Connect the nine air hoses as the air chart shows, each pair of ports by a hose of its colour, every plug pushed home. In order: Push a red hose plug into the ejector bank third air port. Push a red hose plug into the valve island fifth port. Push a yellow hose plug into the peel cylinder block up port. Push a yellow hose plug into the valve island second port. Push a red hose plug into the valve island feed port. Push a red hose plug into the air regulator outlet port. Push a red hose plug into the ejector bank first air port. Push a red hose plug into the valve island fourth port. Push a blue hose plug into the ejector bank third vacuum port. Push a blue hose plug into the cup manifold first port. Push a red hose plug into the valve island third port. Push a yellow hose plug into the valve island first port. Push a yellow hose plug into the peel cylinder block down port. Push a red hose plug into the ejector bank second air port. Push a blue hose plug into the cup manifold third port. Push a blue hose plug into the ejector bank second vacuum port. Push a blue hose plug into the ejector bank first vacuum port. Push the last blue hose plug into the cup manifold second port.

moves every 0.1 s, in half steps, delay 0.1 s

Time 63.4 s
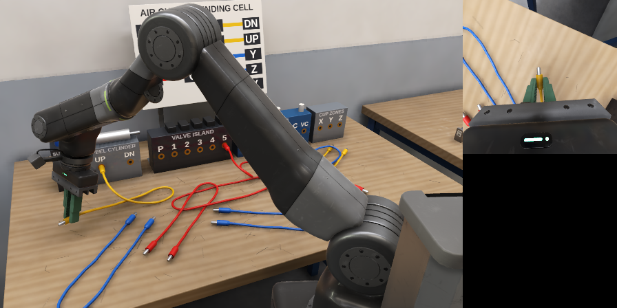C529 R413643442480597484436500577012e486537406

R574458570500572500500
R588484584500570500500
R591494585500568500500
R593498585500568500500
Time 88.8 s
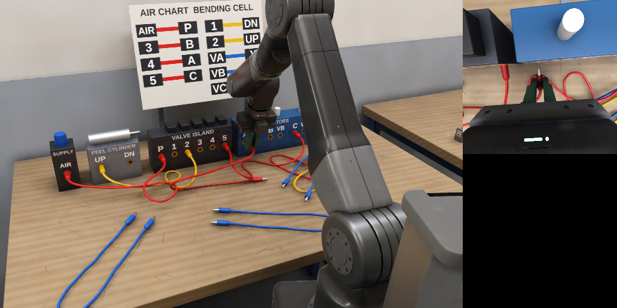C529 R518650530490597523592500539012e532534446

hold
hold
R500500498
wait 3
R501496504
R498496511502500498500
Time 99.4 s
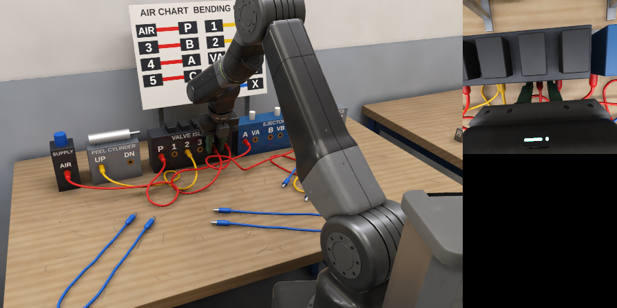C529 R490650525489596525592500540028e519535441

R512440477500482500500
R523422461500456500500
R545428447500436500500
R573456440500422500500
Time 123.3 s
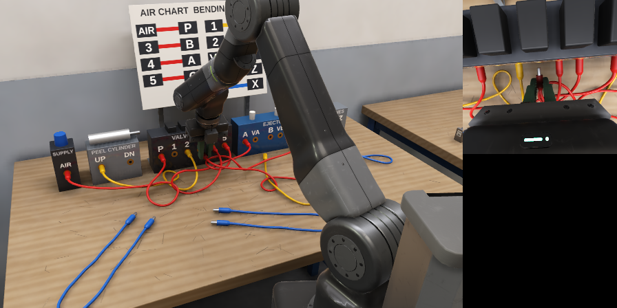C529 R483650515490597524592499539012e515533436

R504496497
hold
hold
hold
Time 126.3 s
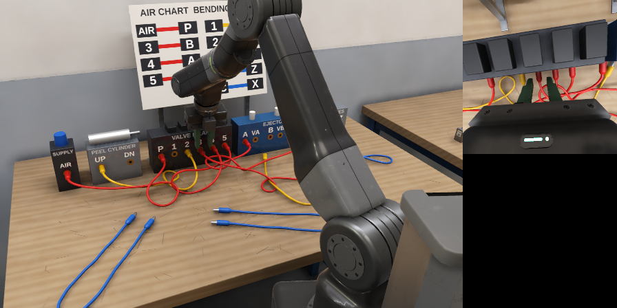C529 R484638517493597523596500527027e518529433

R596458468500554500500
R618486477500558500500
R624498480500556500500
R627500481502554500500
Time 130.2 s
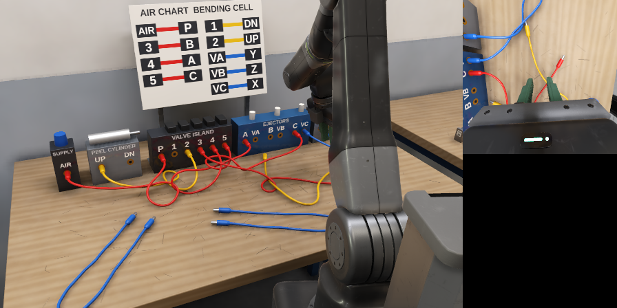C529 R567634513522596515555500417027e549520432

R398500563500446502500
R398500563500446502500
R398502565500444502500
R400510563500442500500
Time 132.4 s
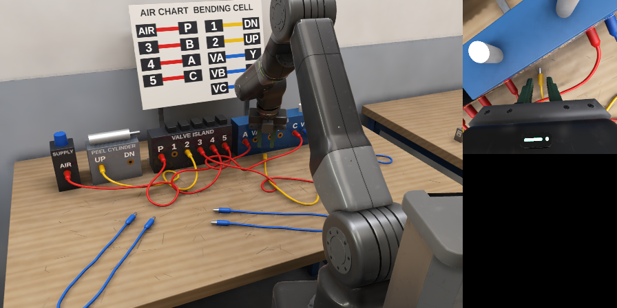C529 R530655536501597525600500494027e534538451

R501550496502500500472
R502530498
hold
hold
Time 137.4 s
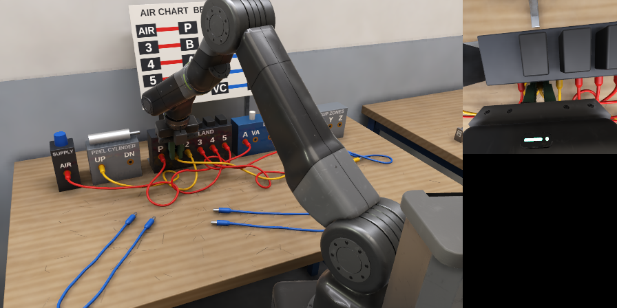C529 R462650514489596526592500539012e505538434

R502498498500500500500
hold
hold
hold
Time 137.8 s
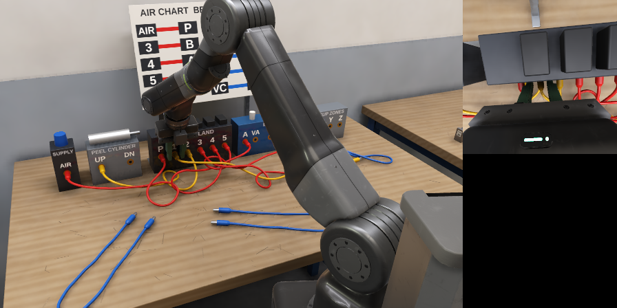C529 R462650513490596526592500539027e505538434

R504494497
R505474493
R510448486500504500500
R528426475500514500500
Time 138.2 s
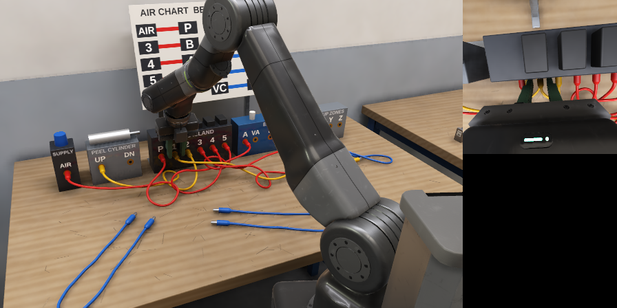C529 R463645512490596526592500538027e507535432

R552418470500524500500
R587442486500530500500
R615476508500532500500
R626496522500532500500
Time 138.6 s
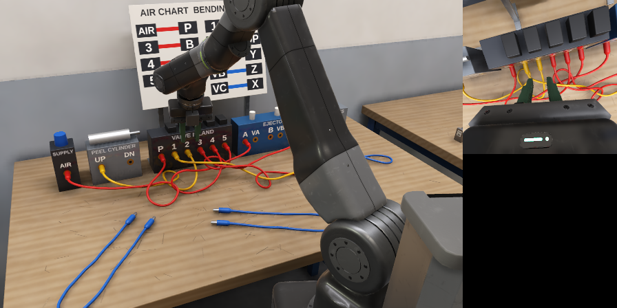C529 R481633510495596527598500518027e518525426

R626498524500532500500
R626498522498532500500
R626500522500532498500
R626500524500530498500
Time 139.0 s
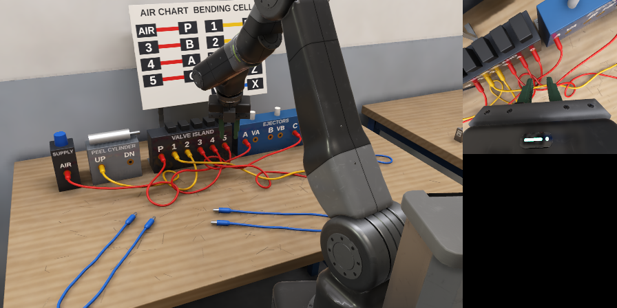C529 R511633516503596527600500491027e529522428

R626500524500530500500
R628500522500530500500
R626500522500530498500
R626500522500532498500
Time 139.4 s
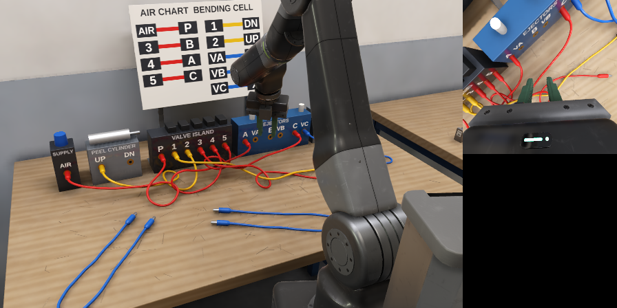C529 R536633521508596526596500471027e539522432

R626500522500532500500
R626500522500530500500
R624500522500530498500
R624500522500530498500
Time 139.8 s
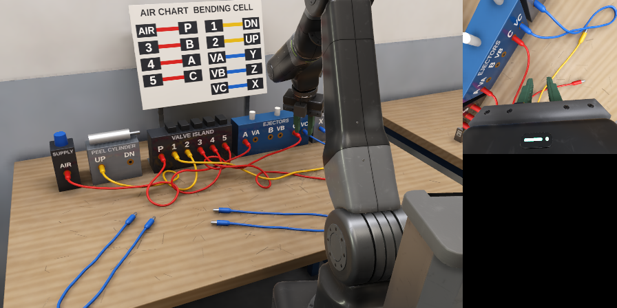C529 R563634526513597523586500450027e550524438

R624500522502530500500
R624500522502532500500
R620508521500532498500
R603536518500534498500
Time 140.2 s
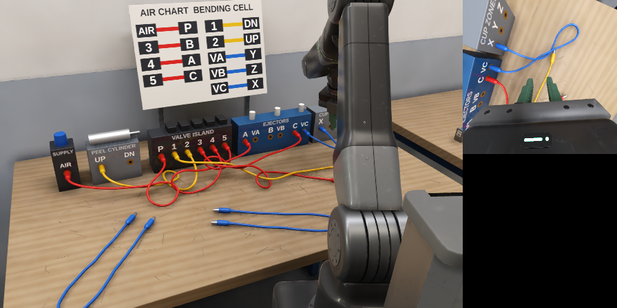C529 R590635531518597519572500431027e561528444

R579564512500536500500
R544568506500528500500
R516556499500518498500
R500530498502508498500
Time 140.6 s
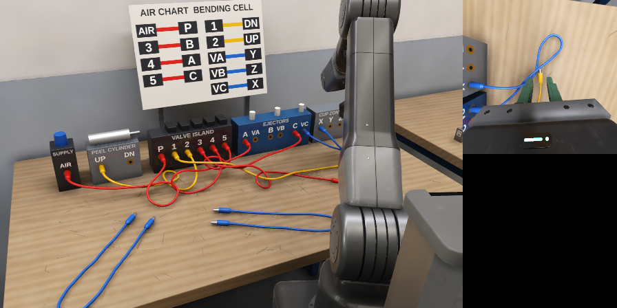C529 R602648533522597514556499417027e566537454

hold
hold
hold
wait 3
R498498498
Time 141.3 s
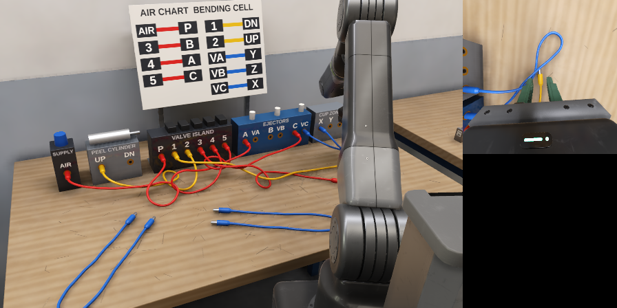C529 R602650533522596514555500417027e566538454

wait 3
R483508487
R470520479500500502500
R474534482
R490546492
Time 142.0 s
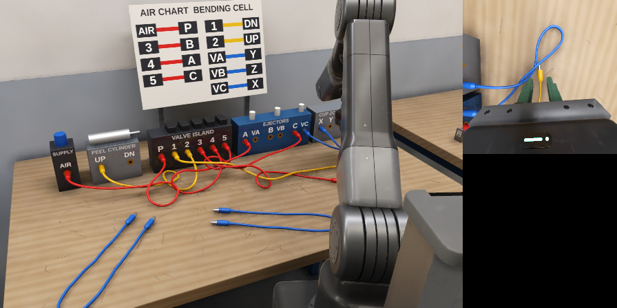C529 R597654530522597515555500417027e564538454

R502546500
R509536504
R516518509
R520506511
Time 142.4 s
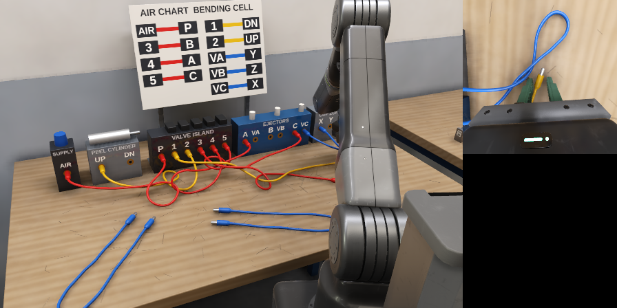C529 R598662531521597514555500417027e565543459

R513498506
hold
R500498498
hold
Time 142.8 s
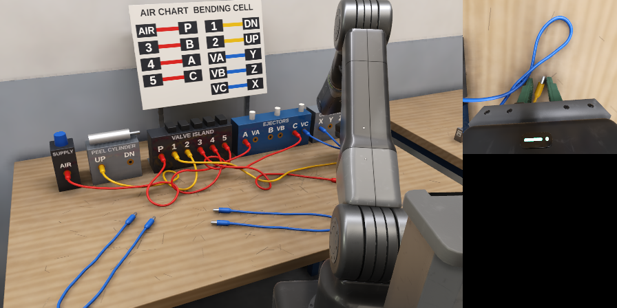C529 R601662532521597514555500417027e566544459

hold
hold
R495498497500512500500
R491498496500522500500
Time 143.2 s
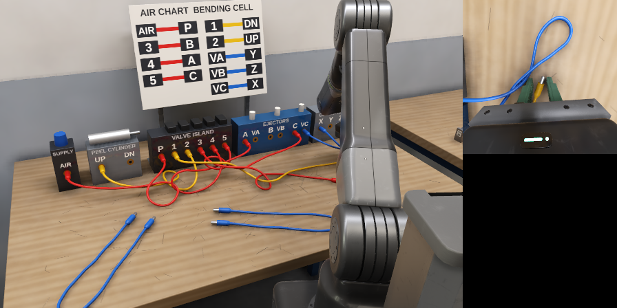C529 R601662532522597514554500416027e566544459

R489498496500528500500
R491498494500530500500
R491498494500528500500
R489498494500528500500
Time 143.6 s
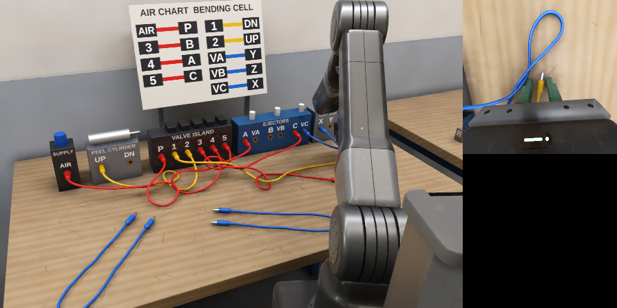C529 R599662531524597509533500406027e564545460

R489498496500528500500
R491500496500524500500
R495498495500514500500
hold
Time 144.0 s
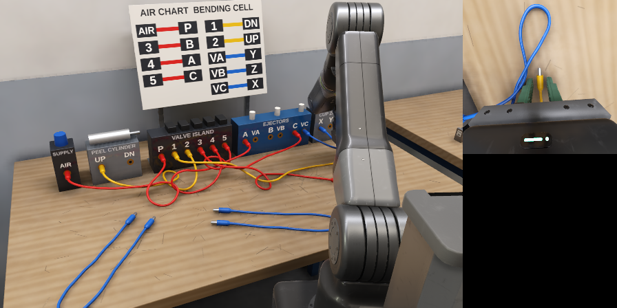C529 R597662531525597504517500401027e563546461

R500498498
hold
hold
hold
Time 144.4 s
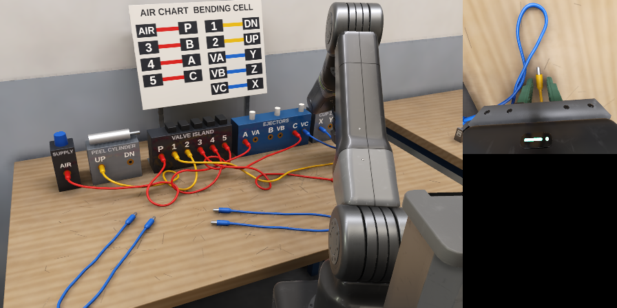C529 R597662531525597504516500401027e563546461

R500498498500500500472
hold
hold
hold
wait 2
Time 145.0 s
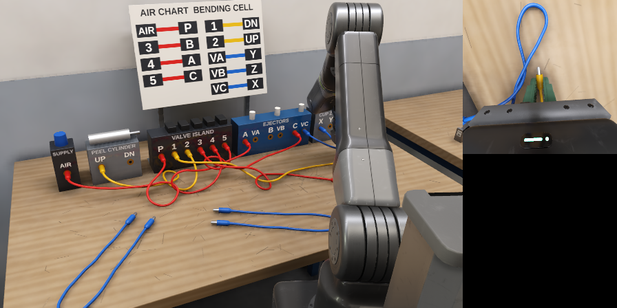C529 R597662531525597504516500401012e563546461

R500496498
R500494498
R491486497
R477472494500498500500
R466444494500492500500
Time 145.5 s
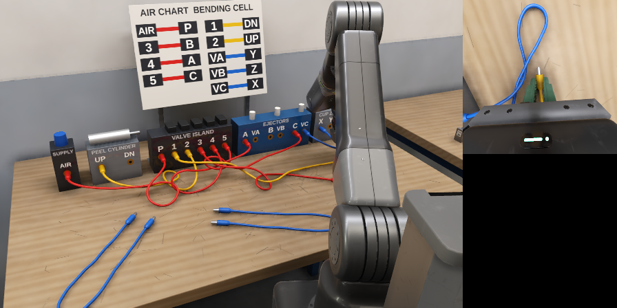C529 R594658530525597504518500402012e562544459

R466410494500482500500
R453406488500470500500
R423432477500462500500
R395464470500460500500
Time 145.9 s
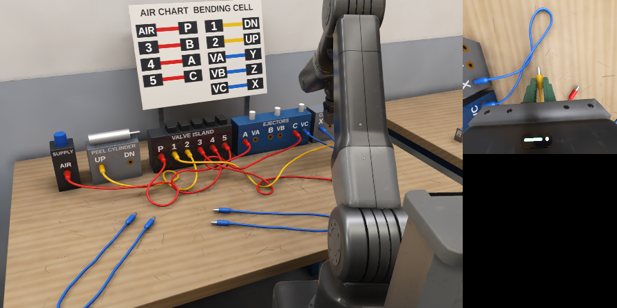C529 R583642528524597510537500407012e556532448

R384486466500462500500
R382496464500464500500
R382498464500466500500
R381498462498466502500
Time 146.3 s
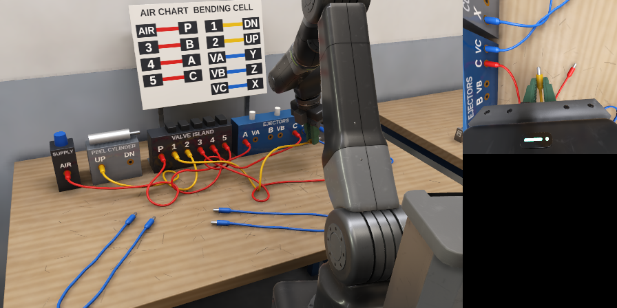C529 R557640521521596516561500421012e544526440

R381498462498464502500
R382500464500464502500
R382500464500466500500
R381498462500466500500
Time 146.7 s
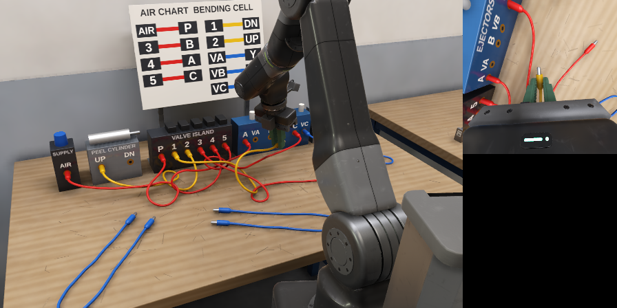C529 R531640513516597521580500440012e534523433

R381498462500466502500
R382498464498464502500
R382498464498464502500
R382498464500466502500
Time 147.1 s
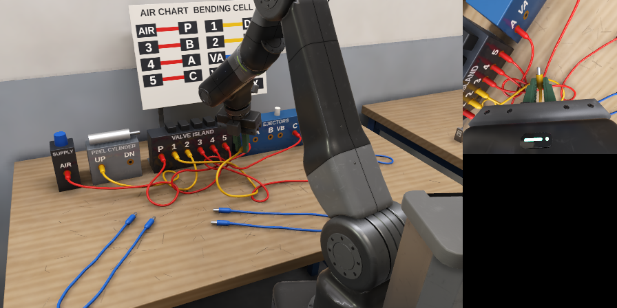C529 R501640504509597524594500467012e523523427

R383498462500466500500
R383500462500464500500
R381500462500464502500
R381498462500466502500
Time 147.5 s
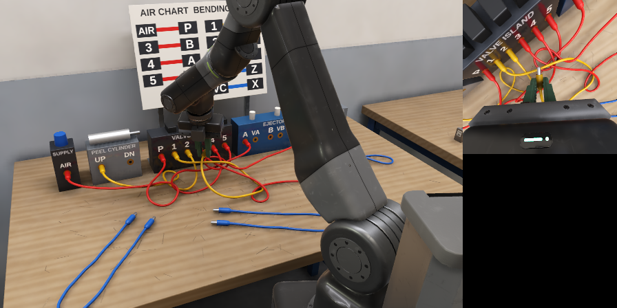C529 R478641497503597526599499490012e513525422

R383496462500466502500
R384498464498464502500
R384498464498464502500
R390512477500464500500
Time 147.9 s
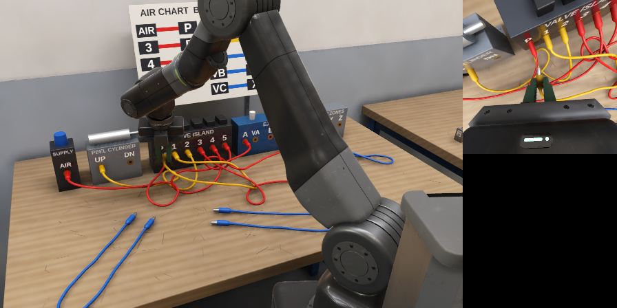C529 R451640490496597525599500516012e502529418

R404532499500462500500
R431544521500468502500
R461540533500482502500
R485526529500492502500
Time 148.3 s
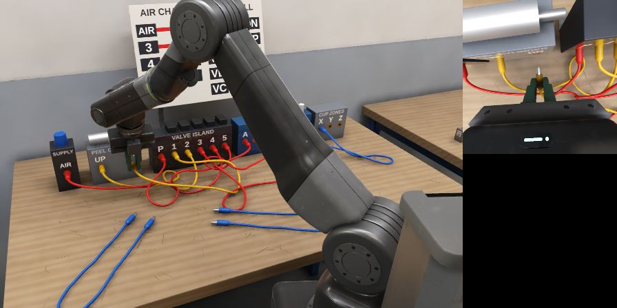C529 R435650494491597523592500538012e492540422

R499510514
hold
hold
R502498498
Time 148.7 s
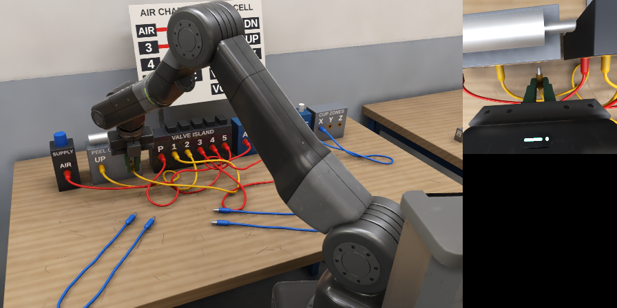C529 R435650495490597524592500539012e492541424

hold
hold
R504498497
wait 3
R501498504
R498496511
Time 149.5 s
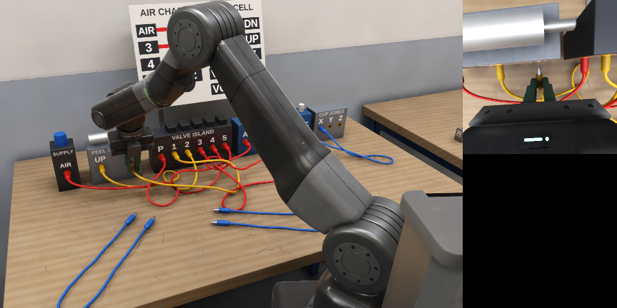C529 R435650495490597524592500539012e492542424

R497498517
R495498519
R493498519
R493498519500500500500
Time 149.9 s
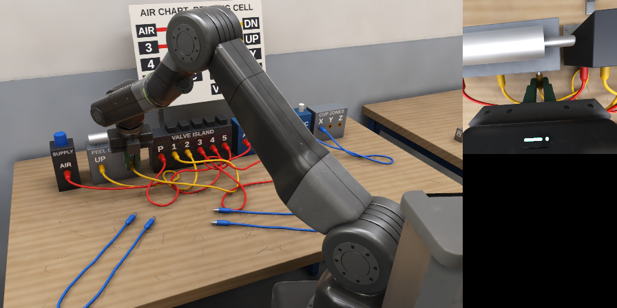C529 R433650499490597523592500539012e491544426

R493498519
R495498517
R496498513
hold
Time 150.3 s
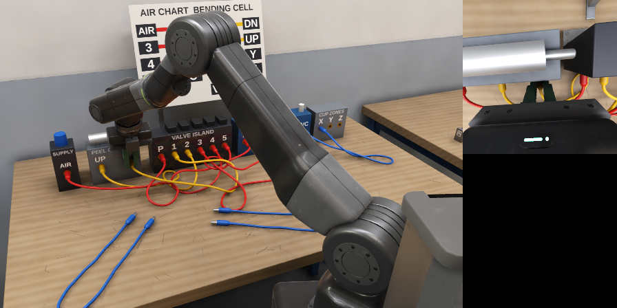C529 R433650501491597522592500539012e490546428

R500498502
R504498497
R503498495
hold
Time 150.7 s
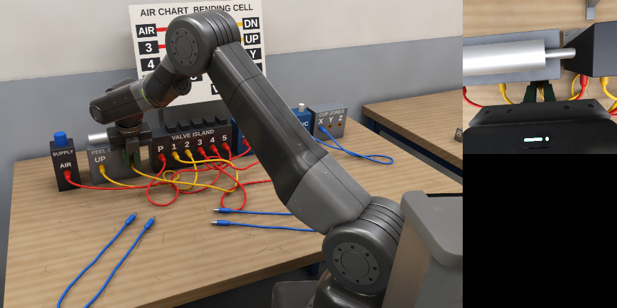C529 R433650501490597523592500539012e490545427

hold
R504496497500500500515
hold
hold
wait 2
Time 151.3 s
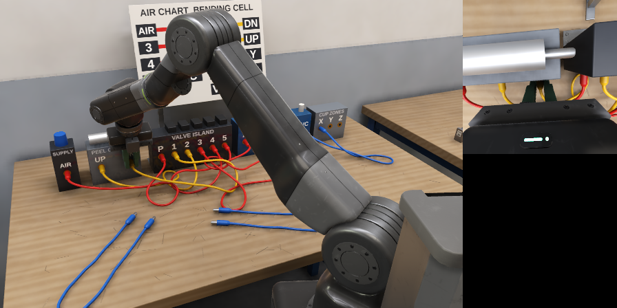C529 R433650500490597523592500539027e490545427

hold
R503486495
R506460489500502500500
R520434478500514500500
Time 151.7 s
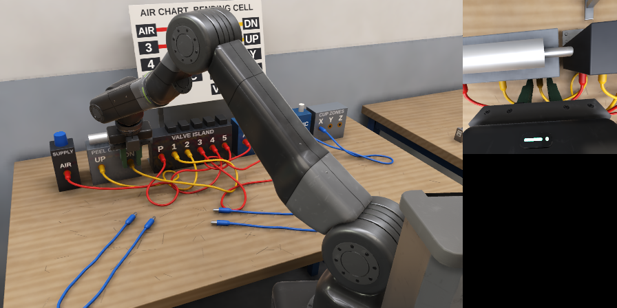C529 R434645499491597523593500538027e492543426

R543416468500530500500
R575428474500542500500
R606462493500548500500
R628490509500548500500
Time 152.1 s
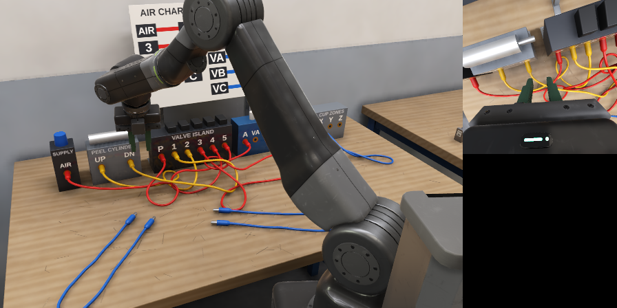C529 R452633496498597525600500506027e502530419

R633498515500548500500
R633498515500546500500
R633500515500546498500
R631500515500546498500
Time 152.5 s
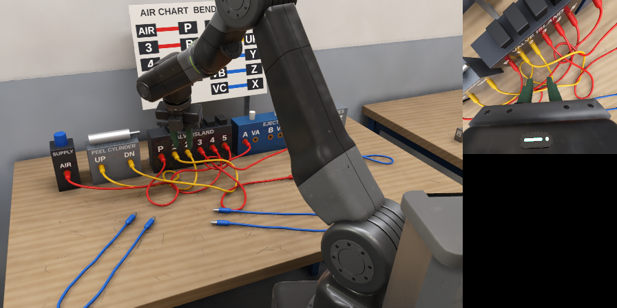C529 R481633499507597524596500471027e514524420

R631500515500546498500
R633500515502546500500
R632500513502546500500
R632500513500546498500
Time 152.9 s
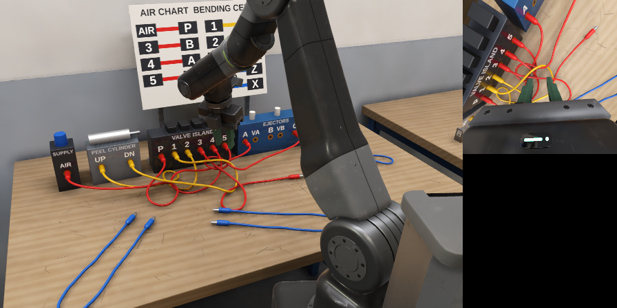C529 R510634502515597521580501440027e525520422

R630500513500546498500
R630500513500546498500
R630502513500546500500
R620520513500550500500
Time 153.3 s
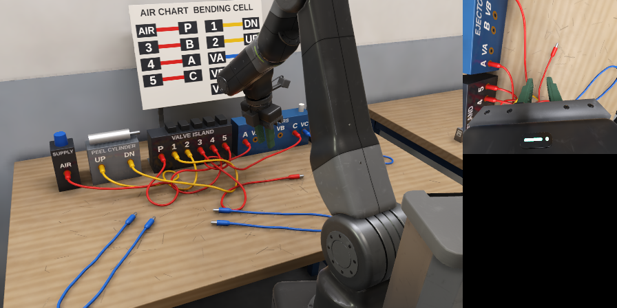C529 R538635506521597514554500416027e536519427

R601552508502554498500
R568570504502548498500
R531566501500534498500
R508544499500520498500
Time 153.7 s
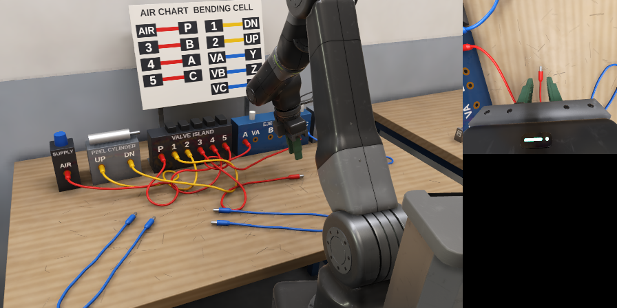C529 R550647507525597507527500404027e539525438

R500518498
hold
hold
hold
